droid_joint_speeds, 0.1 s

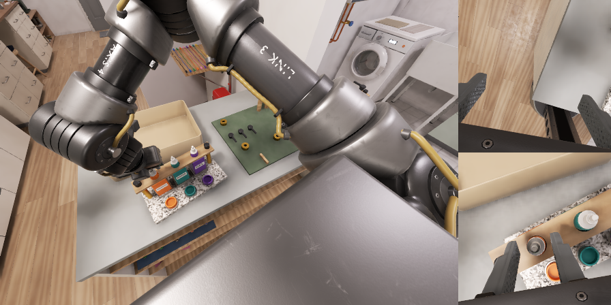R joints 119 -13 -116 111 -67 -1 42, 473 10 168, 40 -9 -91, -22 -98 1, 38. L joints 132 39 -131 100 -72 29 144, 523 358 268, 0 0 -100, 0 -100 0, 110. Torso joints 796. Base. Head -34 53. Camera 112 -41 603, 50 -34 -80, -56 -83 0

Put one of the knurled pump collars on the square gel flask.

[0.16, 0.65, 0.07, 0.44, 0.06, 0.14, -0.32, 0.53, -0.01, -0.02, 0.00, -0.02, 0.00, 0.01, 0.00, 0.00, 0.000, 0.000, 0.000, 0.00, 0.00, 0.00]
